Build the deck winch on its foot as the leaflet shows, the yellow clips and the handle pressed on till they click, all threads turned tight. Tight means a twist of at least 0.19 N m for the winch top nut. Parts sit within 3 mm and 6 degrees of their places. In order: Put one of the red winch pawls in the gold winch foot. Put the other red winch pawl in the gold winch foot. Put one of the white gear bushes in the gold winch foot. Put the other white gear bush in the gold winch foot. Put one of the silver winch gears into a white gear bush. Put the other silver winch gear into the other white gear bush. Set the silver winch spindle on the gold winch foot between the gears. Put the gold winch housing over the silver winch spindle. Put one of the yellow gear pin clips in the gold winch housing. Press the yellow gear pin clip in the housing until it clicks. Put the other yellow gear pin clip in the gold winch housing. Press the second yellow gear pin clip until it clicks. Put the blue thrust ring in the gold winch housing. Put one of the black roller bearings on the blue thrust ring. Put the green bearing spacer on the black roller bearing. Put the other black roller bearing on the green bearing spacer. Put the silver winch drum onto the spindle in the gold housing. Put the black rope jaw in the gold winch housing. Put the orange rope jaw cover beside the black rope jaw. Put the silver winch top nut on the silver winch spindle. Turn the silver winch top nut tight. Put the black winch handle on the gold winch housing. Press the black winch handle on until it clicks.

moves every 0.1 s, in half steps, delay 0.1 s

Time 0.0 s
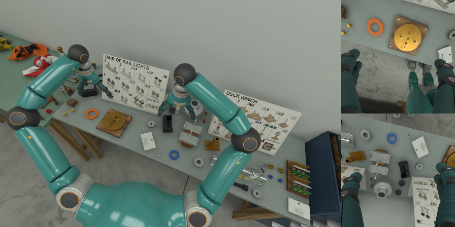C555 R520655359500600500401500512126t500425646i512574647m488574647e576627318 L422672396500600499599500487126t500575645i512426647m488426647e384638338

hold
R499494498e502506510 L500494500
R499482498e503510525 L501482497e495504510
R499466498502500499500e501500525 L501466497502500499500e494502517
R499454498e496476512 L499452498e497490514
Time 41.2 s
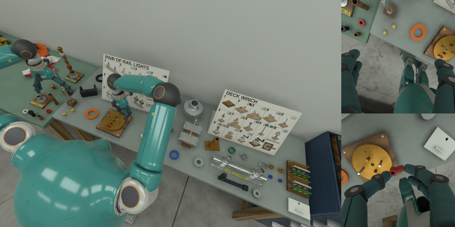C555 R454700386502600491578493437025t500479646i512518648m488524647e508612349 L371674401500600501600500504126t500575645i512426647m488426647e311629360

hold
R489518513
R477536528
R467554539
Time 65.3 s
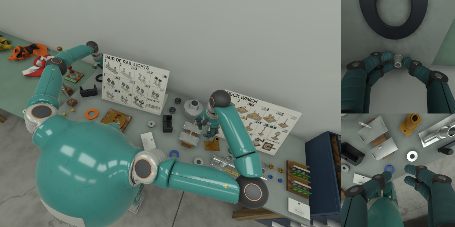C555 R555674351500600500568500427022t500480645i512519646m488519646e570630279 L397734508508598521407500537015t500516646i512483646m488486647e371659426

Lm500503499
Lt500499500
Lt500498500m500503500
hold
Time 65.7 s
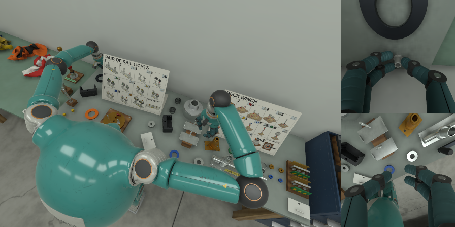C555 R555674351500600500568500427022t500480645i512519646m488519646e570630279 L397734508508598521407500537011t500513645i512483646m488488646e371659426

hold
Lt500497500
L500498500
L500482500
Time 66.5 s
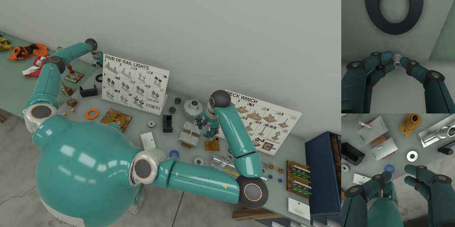C555 R555674351500600500568500427022t500480645i512519646m488519646e570630279 L397730508508597521407500537010t500512646i512483646m488488647e370657426

hold
L495484479500512500500
L491468454500524500500
L487454431502538501500
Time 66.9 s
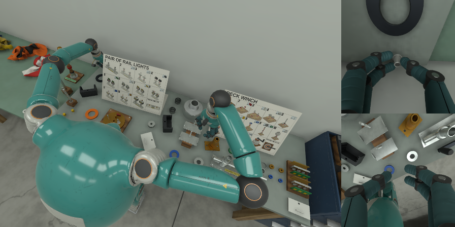C555 R555674351500600500568500427022t500480645i512519646m488519646e570630279 L397729506509598520408500540010t500512646i512483646m488488647e368655426

L485450418499550502500
L488446410499556502500
L491446409499558502500e429456455
L496446407499558502500e438460454
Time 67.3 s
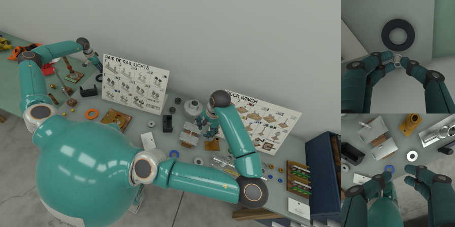C555 R555674351500600500568500427022t500480645i512519646m488519646e570630279 L394718490514597517427499568010t500512646i512483646m488488647e349645418

L498448406499558502500e445462452
L505452404499558502500e453470455
L510456403499558502500
L521462403497558501500
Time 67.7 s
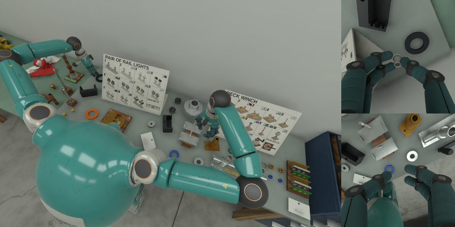C555 R555674351500600500568500427022t500480645i512519646m488519646e570630279 L394707469518598511461497592010t500512646i512483646m488488647e336637407

L530468402499556502500
L540472404500556500500
L547476407500558500500
L554478411499556502500
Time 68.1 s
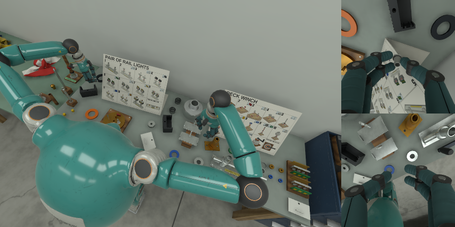C555 R555674351500600500568500427022t500480645i512519646m488519646e570630279 L400700448520598503502496600010t500512646i512483646m488488647e331634401

L559478415499552502500
L565478417500532500500
L568478420e528484521
L572480426
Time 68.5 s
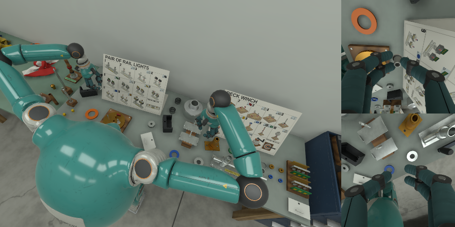C555 R555674351500600500568500427022t500480645i512519646m488519646e570630279 L413695429519598497537496593010t500512646i512483646m488488647e333632403

L572482433498500499500
L561492446
L542498460
L523500479
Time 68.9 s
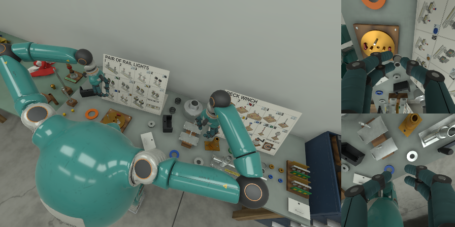C555 R555674351500600500568500427022t500480645i512519646m488519646e570630279 L427692415519598497537496593010t500512646i512483646m488488647e342629409

L507500492
hold
hold
B499500500
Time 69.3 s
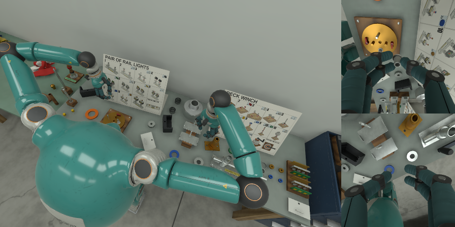C555 R555674351500600500568500427022t500480645i512519646m488519646e570630279 L430692412520598496537496593010t500512646i512483646m488488647e345629411

B490500500
B476500500
B464500500
B462500500
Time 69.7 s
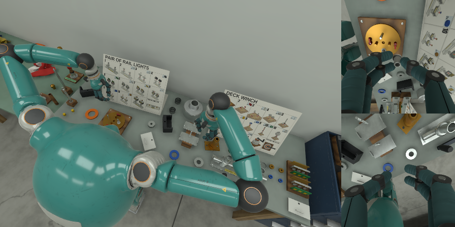C555 R553675346500600500568500427022t500480645i512519646m488519646e568630275 L428692407520598496537497593010t500512646i512483646m488488647e343629407

B472500500
hold
hold
hold
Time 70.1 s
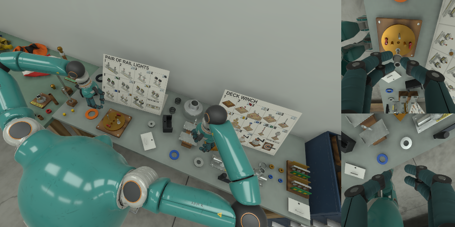C555 R549674335500600501568500427022t500480645i512519646m488519646e564630263 L424691396520598497537496593010t500512646i512483646m488488647e338629396

hold
hold
hold
hold
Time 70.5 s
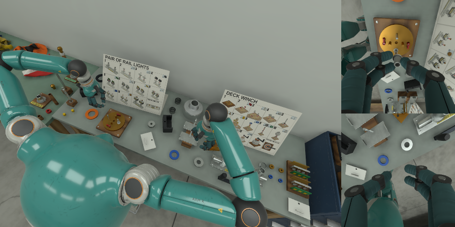C555 R549674336500600500568500427022t500480645i512519646m488519646e564630264 L424691398520598496537496593010t500512646i512483646m488488647e339629397

hold
hold
hold
L500526500
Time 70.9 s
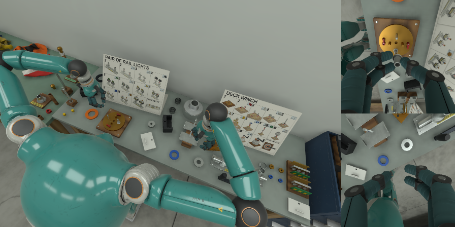C555 R549674337500600500568500427022t500480645i512519646m488519646e564630264 L424692398520598496537496593010t500512646i512483646m488488647e339629397

L500554500
L498576499
L498584499
L498576499
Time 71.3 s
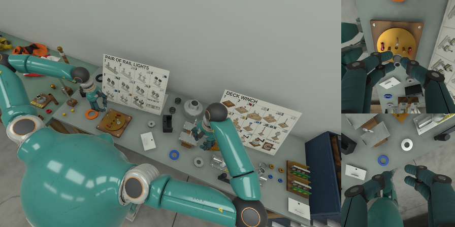C555 R549674337500600500568500427022t500480645i512519646m488519646e564630264 L424704398520598496537496593010t500512646i512483646m488488647e339633398

L501558498
L500530500
L500510500
hold
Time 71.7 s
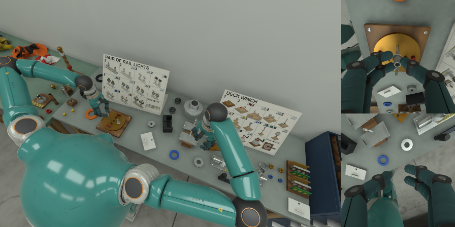C555 R549674337500600500568500427022t500480645i512519646m488519646e564630264 L424714398520598496537496593010t500512646i512483646m488488647e340639401

hold
L500504500
L501510503501500503500
L501512503
L502510501
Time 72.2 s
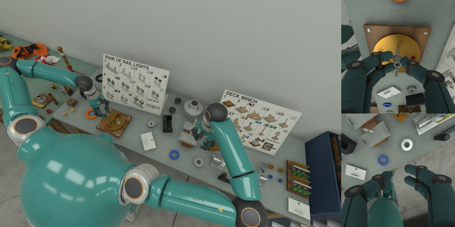C555 R549674337500600500568500427022t500480645i512519646m488519646e564630264 L424715398519598496537496593010t500512646i512483646m488488647e341640401

L500506500
L500504500
hold
L500502500
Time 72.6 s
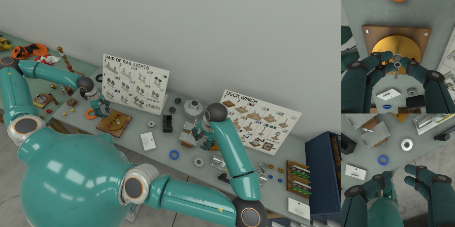C555 R549674337500600500568500427022t500480645i512519646m488519646e564630264 L424717398519598497537496593010t500512646i512483646m488488647e342641402

hold
hold
L497508501498500499500e503496499
L497516501496500499500
L499526502
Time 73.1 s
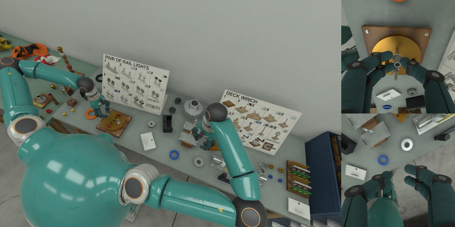C555 R549674337500600500568500427022t500480645i512519646m488519646e564630264 L424718398519598496537497593010t500512646i512483646m488488647e342640402

L500536500498500499500
L500532500
L500524500
L500516500
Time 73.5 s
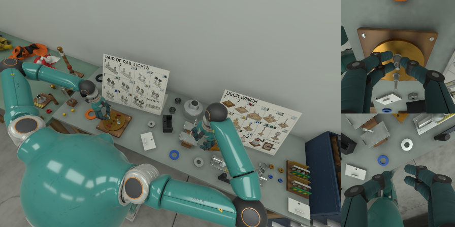C555 R549674337500600500568500427022t500480645i512519646m488519646e564630264 L424724398519598494537498593010t500512646i512483646m488488647e342643402

L500510500
hold
hold
hold
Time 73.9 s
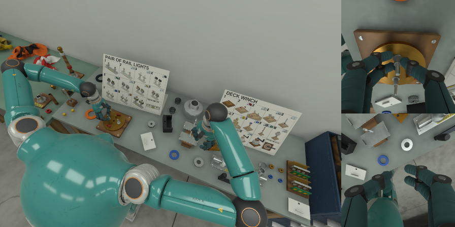C555 R549674337500600500568500427022t500480645i512519646m488519646e564630264 L424726398519598495537498593010t500512646i512483646m488488647e342645403

Lt500500499m500501500
Lt500499500m500501500
Lt500502500i500498500m500498500
Lt500503500i500497500m500497500
Lt500504500i500495500m500496500
Lt500510500i500492500m500492500
Lt500517499i500484500m500485499
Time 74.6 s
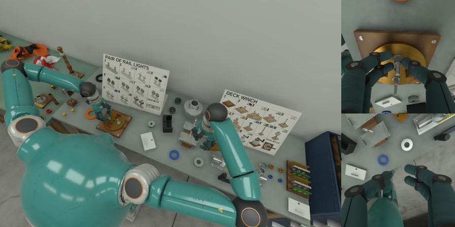C555 R549674337500600500568500427022t500480645i512519646m488519646e564630264 L424726398519598495537498593015t500515646i512480646m488485647e342645403

Lt500519499i500482500m500481499
Li500488500m500485500
Li500496500
Li500501500
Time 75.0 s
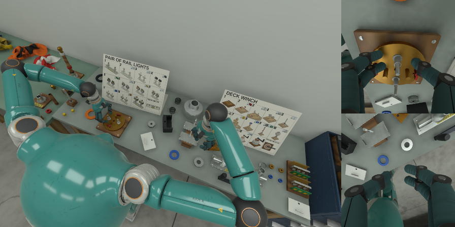C555 R549674337500600500568500427022t500480645i512519646m488519646e564630264 L424726398519598495537498593051t500534646i512464647m488468646e342645403

hold
hold
hold
L503486499
L506460500
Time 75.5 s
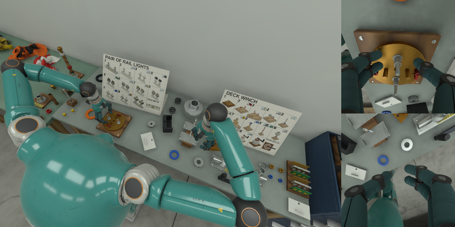C555 R549674337500600500568500427022t500480645i512519646m488519646e564630264 L424726398519598495537498593055t500536645i512464647m488465647e342645403

L520440499501516503500
L539434497502542505500
L563444496502560507500
L580466496504568508500e597488538
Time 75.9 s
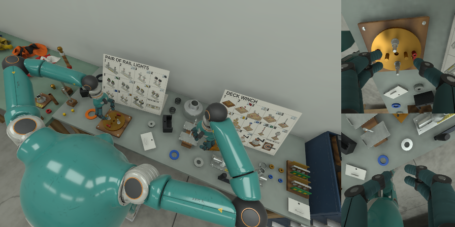C555 R549674337500600500568500427022t500480645i512519646m488519646e564630264 L430714398516598492555498584055t500536645i512464647m488465647e346640404

L590488493504570506500e615498536
L592504493507570505500
L591512491507570505500
L590514493508572503500
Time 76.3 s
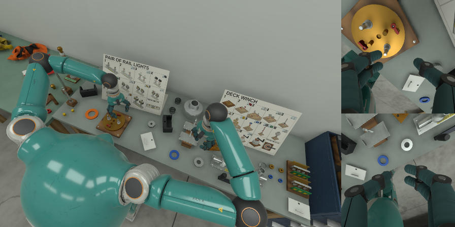C555 R549674337500600500568500427022t500480645i512519646m488519646e564630264 L449712396507599490589499545055t500536645i512464647m488465647e369640411

L590514493508572503500
L590514493508570501500
L591516491509570499500
L590518493509570499500
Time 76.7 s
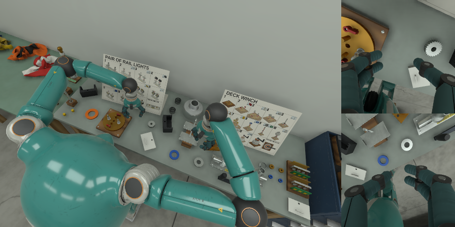C555 R549674337500600500568500427022t500480645i512519646m488519646e564630264 L468715395500600493600500494055t500536645i512464647m488465647e393644412

L588522492510570497500
L584530492508570496500
L569538493505556498500
L546544496503528497500
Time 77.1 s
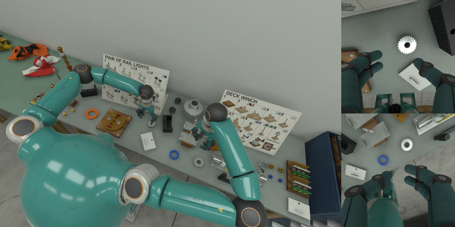C555 R549674337500600500568500427022t500480645i512519646m488519646e564630264 L487720393499600499584500446055t500536645i512464647m488465647e413649407

L524536498503508497500
L509518499
hold
hold
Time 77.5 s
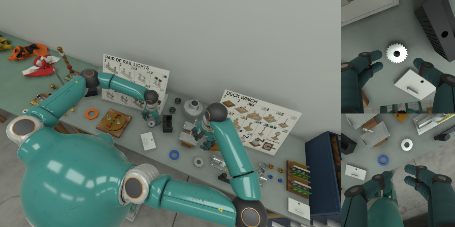C555 R549674337500600500568500427022t500480645i512519646m488519646e564630264 L491726393500600500580500440055t500536645i512464647m488465647e420653404

L499514502t500496500i500504500m500504500
L499526504t500497500i500502500m500502500
L497534503t500493499i500505499m500505499
L499532502500498500500t500499500i500501500m500501500
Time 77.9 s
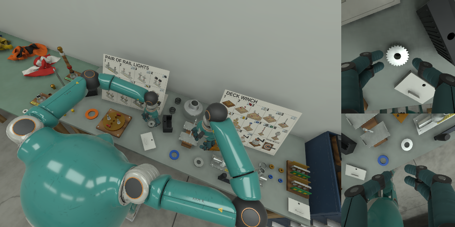C555 R549674337500600500568500427022t500480645i512519646m488519646e564630264 L491730394500600500580500440050t500534645i512466647m488467647e420655404

L500528500t500495499i500504499m500505499
L500522500t500501500i500501500m500501500
L500512500
Lt500502501i500500501
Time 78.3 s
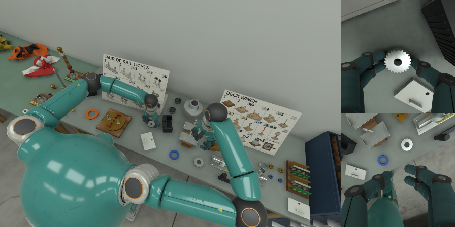C555 R549674337500600500568500427022t500480645i512519646m488519646e564630264 L491736394500600500581500441044t500530645i512469646m488470646e420658404

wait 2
Lt500495500i500505500m500504500
hold
Lt500495500i500505500m500504500
Lt500495500i500505500m500504500
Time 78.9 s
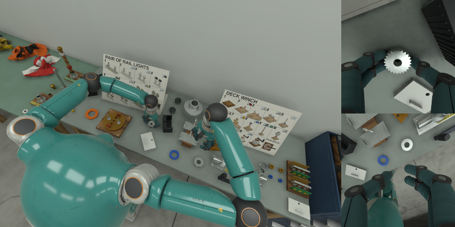C555 R549674337500600500568500427022t500480645i512519646m488519646e564630264 L491736394500600500581500441040t500529646i512472647m488472646e420659404

Lt500495500i500505500m500504500
Lt500500499i500501500m500504501
Lt500497499i500502499m500501500
Lt500493498i500506498m500503499
Lt500488497i500508498m500506498
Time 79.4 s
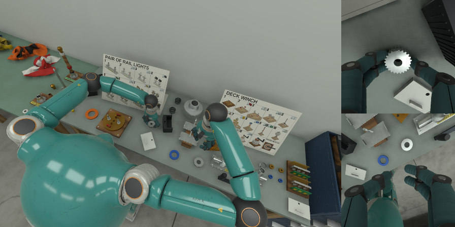C555 R549674337500600500568500427022t500480645i512519646m488519646e564630264 L491736394500600500581500441035t500527646i512475647m488476647e420659404

Lt500487497i500509498m500507498
L500490500i500510498m500507498
L500474500
L500470500i500511497m500508498e497476501
L500482500
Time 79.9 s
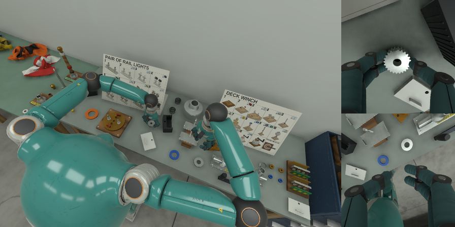C555 R549674337500600500568500427022t500480645i512519646m488519646e564630264 L491733394500600500581500441033t500525646i512474647m488476646e420657404

hold
hold
hold
L480478501500498500500
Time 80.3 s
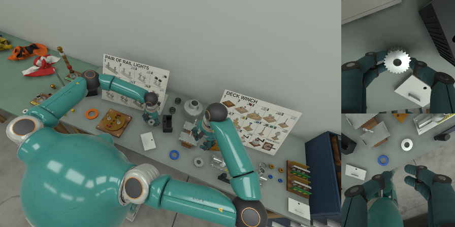C555 R549674337500600500568500427022t500480645i512519646m488519646e564630264 L491731394500600500581500441033t500525646i512475647m488476646e420655404

L457460501500494500500
L428450503500492500500
L407454504500490500500
L397456507500488500500
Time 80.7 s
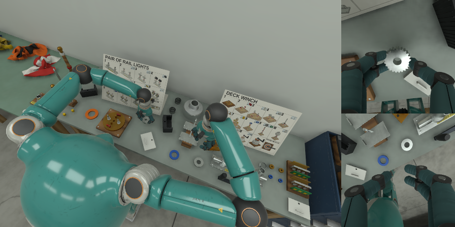C555 R549674337500600500568500427022t500480645i512519646m488519646e564630264 L480723394500600501583500444032t500525646i512475647m488477646e411650408

L393460507500486500500
L393462507499486502500
L394462506499488502500
L392464505499488502500e393466497
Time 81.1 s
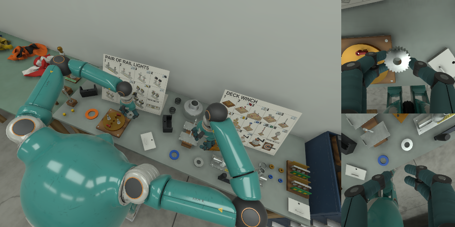C555 R549674337500600500568500427022t500480645i512519646m488519646e564630264 L457715395500600501588500453032t500525646i512475647m488477646e389643412

L391468507499486502500e390468487
L393482507499488502500e390480481
L400498506500490500500e396490475
L427524503
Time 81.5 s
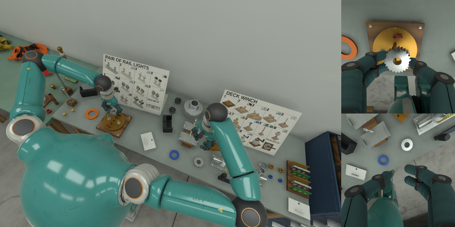C555 R549674337500600500568500427022t500480645i512519646m488519646e564630264 L434709397500600501592500461032t500525646i512475647m488477646e365637410

L461536503499498502500
L487528501
L497510501
L500500500
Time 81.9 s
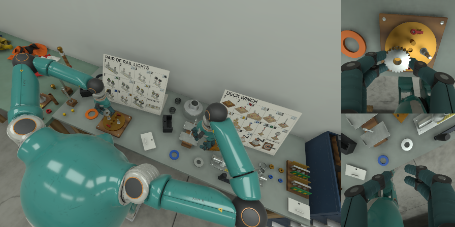C555 R549674337500600500568500427022t500480645i512519646m488519646e564630264 L426715397500600501593501463032t500525646i512475647m488477646e355640408

hold
L500502500
L498506499504500501500
L497512497505500504500
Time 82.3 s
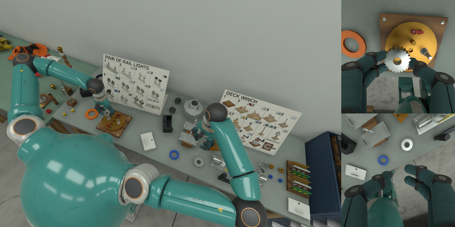C555 R549674337500600500568500427022t500480645i512519646m488519646e564630264 L426716397499600501593501463032t500525646i512475647m488477646e355640408

L497510497505500504500
hold
L500506500
L500512500
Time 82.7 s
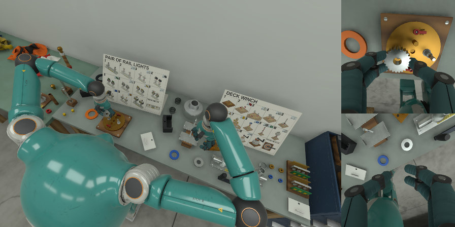C555 R549674337500600500568500427022t500480645i512519646m488519646e564630264 L425717397497600504593504463032t500525646i512475647m488477646e357641408

L500518500
L500520500
L501518498
L500512500
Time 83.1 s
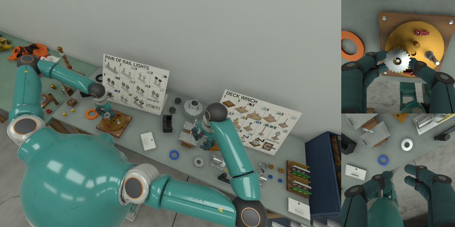C555 R549674337500600500568500427022t500480645i512519646m488519646e564630264 L425721396497600504593504463032t500525646i512475647m488477646e357643409

L500506500
L500502500
L501502498
L503502499
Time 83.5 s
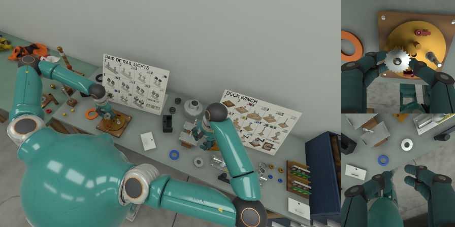C555 R549674337500600500568500427022t500480645i512519646m488519646e564630264 L425723396497600504593504463032t500525646i512475647m488477646e357644409

L502502501
L501502503
L499502504
L497500501
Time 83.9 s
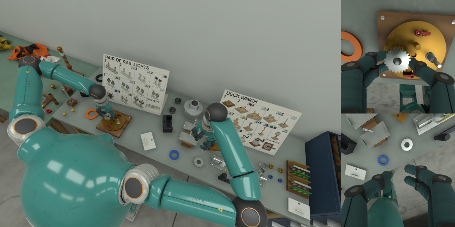C555 R549674337500600500568500427022t500480645i512519646m488519646e564630264 L426723397497600504593504463032t500525646i512475647m488477646e358644409

hold
L499500497
L501500496
L503500497
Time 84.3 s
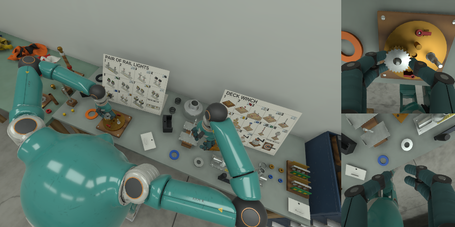C555 R549674337500600500568500427022t500480645i512519646m488519646e564630264 L425723396498600504593504463032t500525646i512475647m488477646e357644409

L502500501
L499502502
hold
hold
